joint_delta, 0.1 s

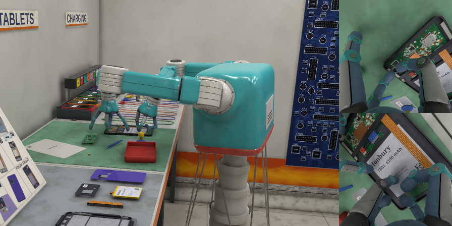R joints 92 21 -78 106 65 -84 -94, 407 48 820, 35 13 -93, -88 -31 -37, 6, tips 0 0 123, 19 0 91, 0 19 91, -19 0 91. L joints 94 38 -84 81 -83 81 -8, 523 111 823, 0 0 -100, 34 -94 0, 7, tips 0 10 112, 76 0 122, 0 -10 112, -81 0 119. Torso joints 320. Base. Camera -283 1464 1303, 35 -90 -25, -93 -38 4

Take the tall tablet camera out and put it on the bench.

R491497490492499505496503t500497502i500500501m500501500r500500501 L500500500498501501499493t500488490i499500500m500518485r505500502
